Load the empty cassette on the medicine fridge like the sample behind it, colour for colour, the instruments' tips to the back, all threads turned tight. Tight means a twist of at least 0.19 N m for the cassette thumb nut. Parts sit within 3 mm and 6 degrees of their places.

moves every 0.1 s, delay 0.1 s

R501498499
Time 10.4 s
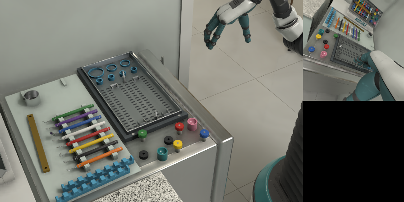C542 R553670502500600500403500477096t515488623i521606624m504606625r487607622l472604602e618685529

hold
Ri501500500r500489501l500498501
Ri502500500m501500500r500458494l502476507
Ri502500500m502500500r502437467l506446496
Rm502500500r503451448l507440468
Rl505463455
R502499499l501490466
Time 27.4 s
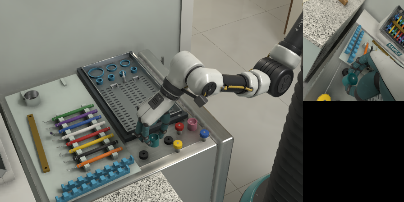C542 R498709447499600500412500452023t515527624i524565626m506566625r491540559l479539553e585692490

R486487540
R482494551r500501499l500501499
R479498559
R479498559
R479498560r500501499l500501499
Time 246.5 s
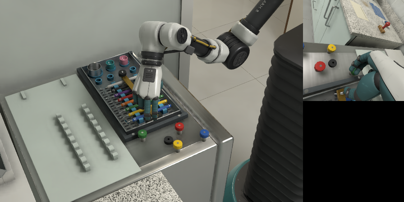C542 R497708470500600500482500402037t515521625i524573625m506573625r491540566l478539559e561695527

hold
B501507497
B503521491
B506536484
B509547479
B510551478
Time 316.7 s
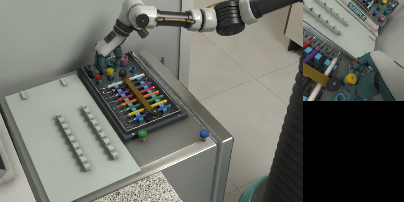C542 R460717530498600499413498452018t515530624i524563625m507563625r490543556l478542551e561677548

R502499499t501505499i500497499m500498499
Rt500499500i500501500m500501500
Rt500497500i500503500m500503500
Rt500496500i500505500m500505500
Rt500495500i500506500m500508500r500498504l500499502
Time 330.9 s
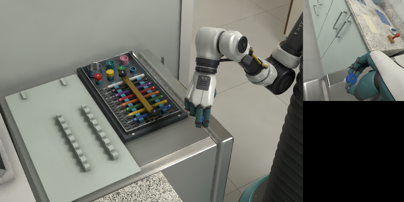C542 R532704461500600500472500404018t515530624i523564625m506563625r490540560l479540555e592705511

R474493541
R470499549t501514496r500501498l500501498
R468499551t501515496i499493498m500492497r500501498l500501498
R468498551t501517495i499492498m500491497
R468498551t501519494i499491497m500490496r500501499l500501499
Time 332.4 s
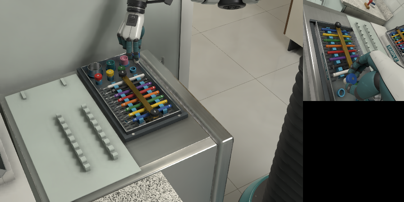C542 R481705538499600499472499404017t515530624i524563625m506563625r490543556l478542551e564666567

R496522508501500501500
R500516502
R502508499
hold
hold
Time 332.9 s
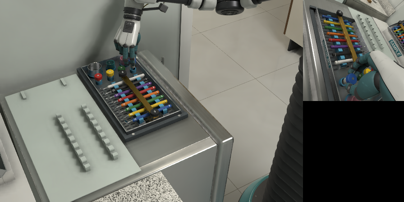C542 R479713540498600500473499404017t515530624i524563625m506563625r490543556l478542551e563668564

R502498500
hold
hold
R503498500
hold
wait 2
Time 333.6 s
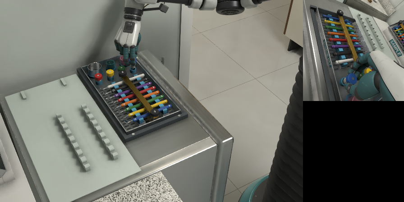C542 R479713540499600500472499404017t515530624i524563625m506563625r490543556l478542551e563668564

R502498499499500500500
R502498500498500501500
hold
R502498500
hold
hold
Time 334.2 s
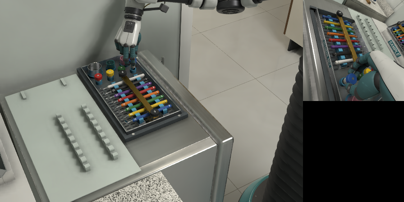C542 R479713540498600498472497404017t515530624i524563625m506563625r490543556l478542551e564668565

hold
R502501499
R502503499
R502504500
R502503500
R502502500
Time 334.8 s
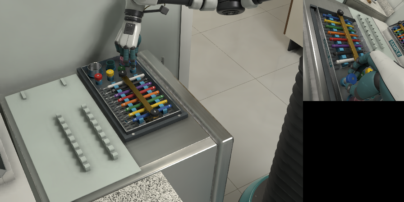C542 R479715540498600498472497404017t515530624i524563625m506563625r490543556l478542551e564669565

hold
hold
hold
R502500500
R502503500
R502503499
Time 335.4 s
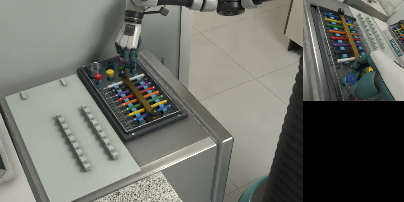C542 R479717540498600498473497404017t515530624i524563625m506563625r490543556l478542551e564669564

R502501499t501514496i499493498m500493497
Rt500505499i500498499m500497499
Rt500499500i500501500m500501500
Rt500497500i500503500m500503500
Rt500495500i500505500m500505500
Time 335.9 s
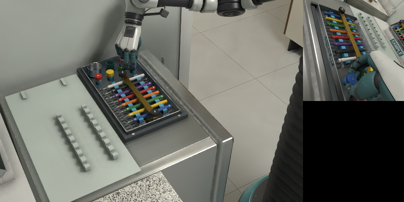C542 R479717540498600498472497404022t515528624i524565625m506565626r490543556l478542551e564669564

Rt500495500i500506500m500506500r500498504l501498502
Rt500497500i500503500r500499504l500499503
Rm500502500r500498507l501498506
hold
Rr500500504l500500503
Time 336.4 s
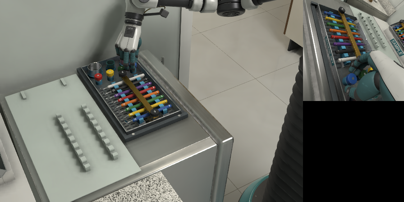C542 R479718540498600498472497404031t515524624i524570625m506570626r490540563l479539557e564670564

R501496500r500500502l500500502
R501489500r500500502l500500502
R502481499t500494500i500507501m500506500
R504474497t500486500i500515501m500514500r500500501
R506470495i500513500
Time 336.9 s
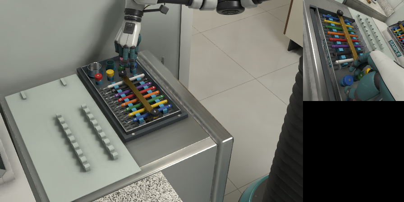C542 R479711540498600498472498404044t515518624i524577626m506577626r490540565l478539559e564668566

R509464489
R511461483501500499500
R512462481
R512466483501500499500t500499500
R509474487501500499500
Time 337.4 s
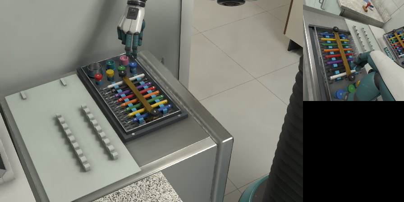C542 R484693532499600500472499404060t515510624i524584625m506584626r490540566l478539559e565663571

R507482491
R504490495500500499500
hold
hold
R501499500
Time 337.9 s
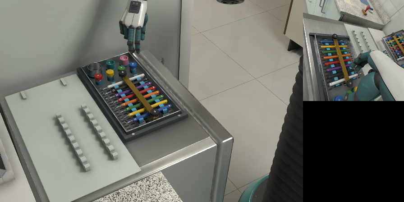C542 R486689530500600500472500404060t515509624i524584625m506584626r490540566l478539559e564662571

hold
hold
hold
hold
hold
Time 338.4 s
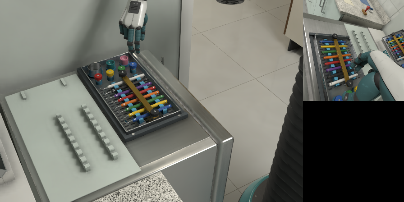C542 R486689530500600500472500404060t515509624i524584625m506584626r490540566l478539559e564662571

hold
hold
hold
hold
hold
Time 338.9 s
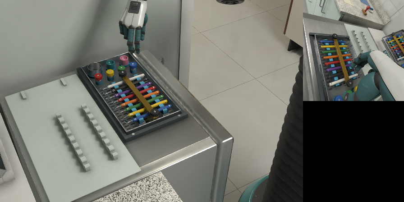C542 R486689530500600500472500404060t515509624i524584625m506584626r490540566l478539559e564662571

done
